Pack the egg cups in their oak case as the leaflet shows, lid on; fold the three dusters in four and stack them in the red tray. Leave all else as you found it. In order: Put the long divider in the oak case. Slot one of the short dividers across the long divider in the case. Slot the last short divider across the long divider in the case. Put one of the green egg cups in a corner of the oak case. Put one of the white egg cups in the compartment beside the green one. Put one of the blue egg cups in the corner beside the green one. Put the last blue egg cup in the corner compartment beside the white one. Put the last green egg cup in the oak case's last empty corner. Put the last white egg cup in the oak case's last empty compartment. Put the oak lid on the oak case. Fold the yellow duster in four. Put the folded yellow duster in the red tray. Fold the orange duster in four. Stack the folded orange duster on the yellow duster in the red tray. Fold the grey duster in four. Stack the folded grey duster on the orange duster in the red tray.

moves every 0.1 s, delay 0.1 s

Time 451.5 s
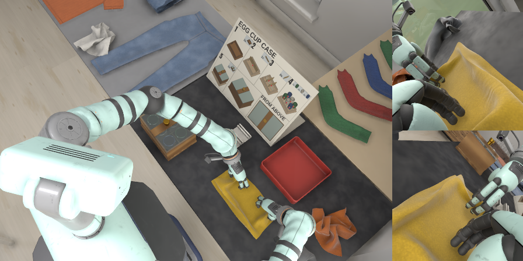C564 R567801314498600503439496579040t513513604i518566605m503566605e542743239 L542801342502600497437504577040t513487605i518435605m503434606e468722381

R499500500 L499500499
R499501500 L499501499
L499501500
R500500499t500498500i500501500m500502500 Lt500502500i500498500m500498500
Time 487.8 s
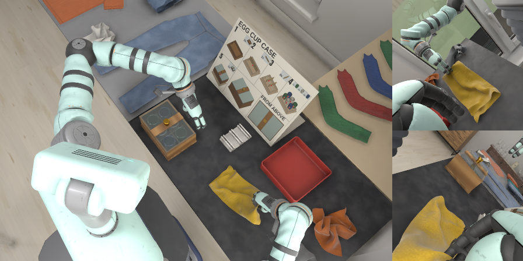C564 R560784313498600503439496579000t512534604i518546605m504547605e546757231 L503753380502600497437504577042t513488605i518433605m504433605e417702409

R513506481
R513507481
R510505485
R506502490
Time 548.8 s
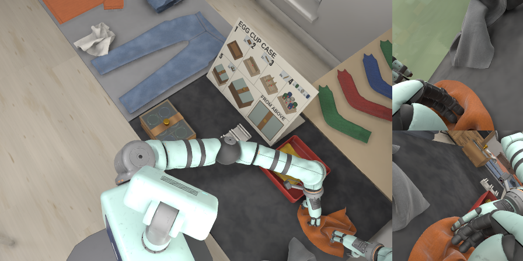C564 R625788284497600503430496571048t512509604i518569605m503569605e583754231 L605803312501600497467503594043t513488605i518433605m504433606e529751352

R499498500 L498500499t501483497i500511499m500506499
Lt501484497i500511499m500506499
L498500500t501491498m500505499
Lt500499500i500502500m500504500
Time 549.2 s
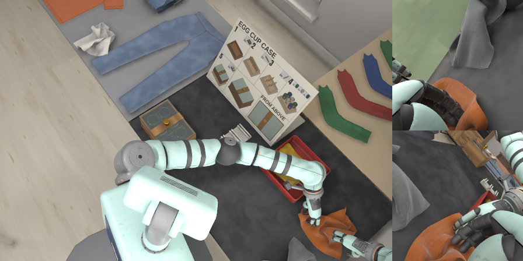C564 R625788283497600503430496571048t512509604i518569605m503569605e583754231 L605804312501600497467503594018t514473602i518444604m504439604e529751351

L498500501t499502501
Lt499504502i500499501
L498501501
Lm500502500
hold
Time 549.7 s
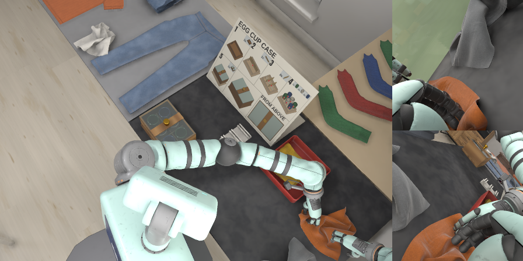C564 R625788283497600503430496571048t512509604i518569605m503569605e583753231 L605803312501600497467504594018t513474603i518444605m504441605e529751351

L498501501i500499500
Lt499505501i500497500m500500501
Lt499509501i500494500m500496501
Lt499511501i500493500m500494500
Lt499511501
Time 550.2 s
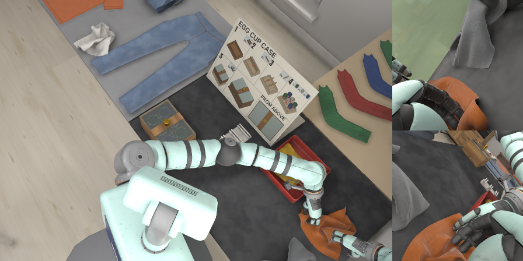C564 R625788283497600503430496571048t512509604i518569605m503569605e583754231 L605803312501600497467503594024t513477603i518439605m504440605e529751351

L498501500t500511501m500495500
Lt500511501m500496501
L497500501t500510501m500498500
L497501502t500505501i500502500m500502500
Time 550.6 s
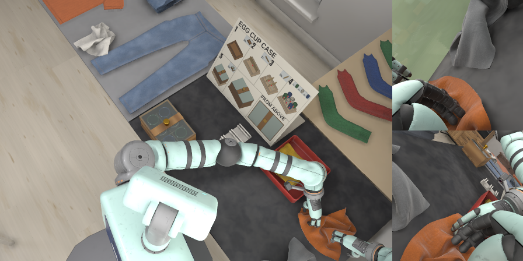C564 R625788283497600503430496571048t512509604i518569605m503569605e583754231 L605803311501600497467503594034t512483604i518437605m504435605e529750350

Lt501495500m500502500
Lt501488498i500506499m500503499
L498501500t502482496i500509498m500504499
Lt502483496i500509498m500505499
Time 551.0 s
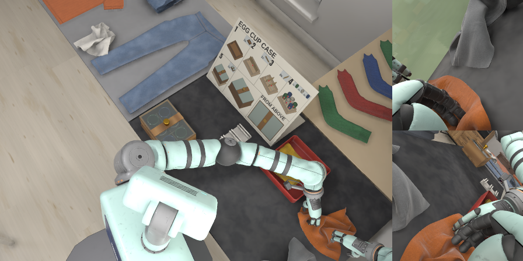C564 R625788284497600503430496571048t512509604i518569605m503569605e583754231 L605803312501600497467503594026t513478603i518441605m504438604e529750351

Li500507499m500505500
L498500500t500495500m500504500
L498501500t499502502i500500501
Lt499504502m500501501
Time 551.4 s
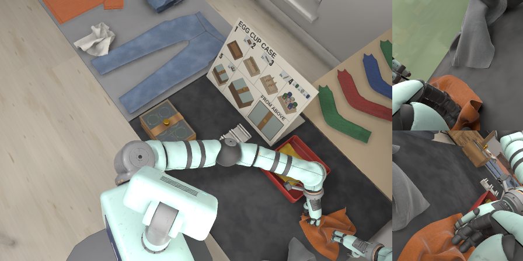C564 R625788283497600503430496571048t512509604i518569605m503569605e583754231 L605804311501600497467504594008t514466601i518448603m504442604e529751350

Lt499504502i500498501m500501501
Lt499504501
Lt499505502i500497501
Lt499507502m500501501
Lt499508502i500497501
Lt499506502i500500501
L498501501t499502501m500499500
Lt500495499i500504499m500501500
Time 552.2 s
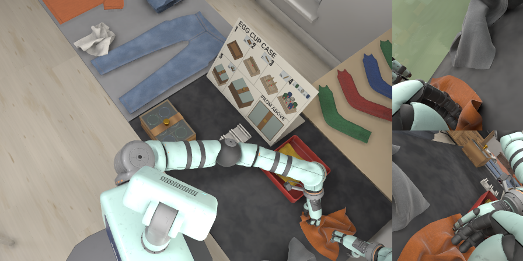C564 R625788283497600503430496571048t512509604i518569605m503569605e583754231 L605804311501600497467504594013t513471603i518446605m504444605e529751350

Lt501488496i500508497m500504499
Lt501488496i500509497
Lt501490496m500504499
Lt501492497i499506498m500504499
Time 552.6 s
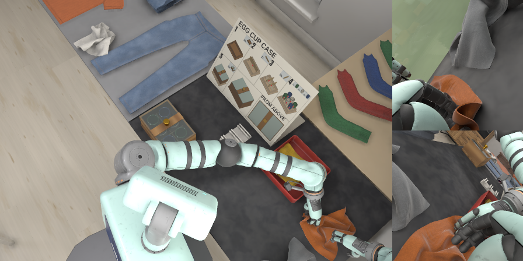C564 R625788283497600503430496571048t512509604i518569605m503569605e583754231 L605804311501600497467504594002t514464602i518451604m504447604e529751350

L498500501
L498500500
L498501500t501492497i500506498
hold
Lt501491497
L498500500
Li499507498
Lm500504500
L498501500
Lt501490496m500504499
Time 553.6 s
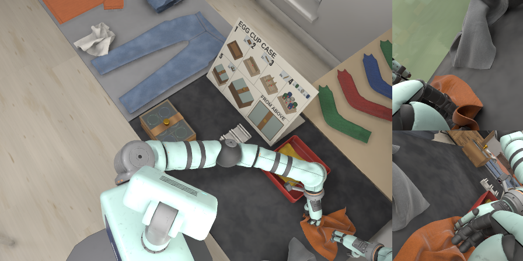C564 R625788284497600503430496571048t512509604i518569605m503569605e583754231 L605804311501600497467504594002t514464602i517451604m503448604e529750350

Li500508497m500504499
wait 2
R496497501500501500500 L498497501
R493496502500502500500 L497493501500499500500
R491496502500503500500 L497488501
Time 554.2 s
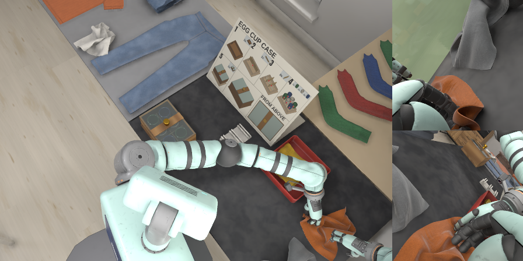C564 R624787284498600503431496572048t512509604i518570605m503569605e583755230 L605803311501600497467503594001t514464602i518451604m503449604e529750351

R489495503500504500500 L496485500
R488494503500505500500 L494484500500497500500
R488495503500505500500 L490486501500495500500
R488495504500505500500 L487489502500494500500m500503499
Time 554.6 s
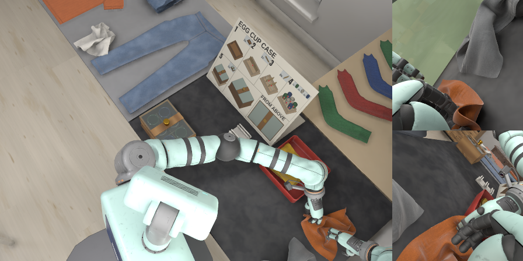C564 R620786285498600503435497576048t512509604i518570605m503569605e581757226 L604798311501600497464503593001t514464602i518451604m503449604e528750354

R489495504500504500500 L487490501499493500500
R489495504500503500500 L487492501499493500500
R489496504500503501500 L487493502500493500500
R490496504 L488494503500493500500
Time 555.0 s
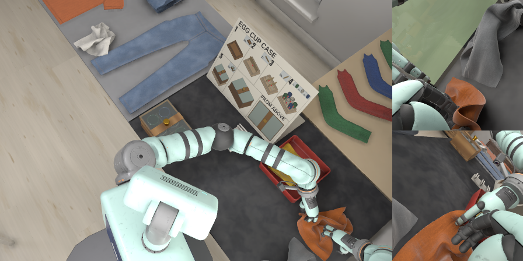C564 R615784287498600503440497580048t512509604i518570605m503569605e580760222 L598794311502600497453503588001t513464602i518451604m503449604e523750366

R490496504500502500500 L488495504500493500500
R492497504 L488496506500493501500
R494498503 L489496507499493501500
L489497507500493500500
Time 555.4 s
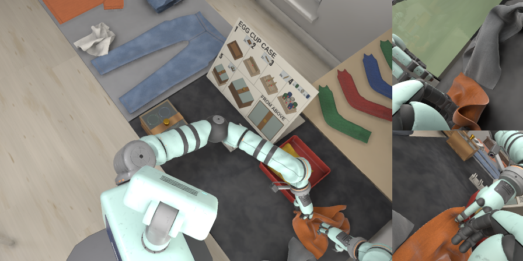C564 R612784288498600503442497581048t512509604i518570605m503569605e579761222 L594793313502600497445503583001t513464602i518451604m503449604e520750371

L489498506500493500500
L490498507500493500500
L490497507500493500500e493496511
L490497506499493500500
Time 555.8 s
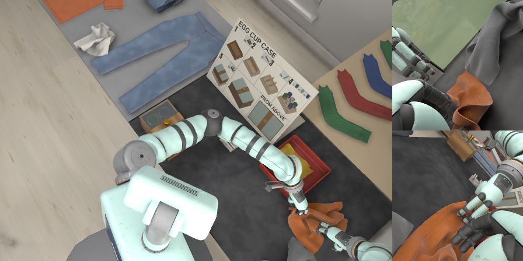C564 R612784289498600503442497581048t512509604i518570605m503569605e579762222 L590792316503600498436503576001t513464602i518451604m503449604e516750377

L490497507500493500500
L490497507500493501500
L490497506500493501500
L490498506500493500500
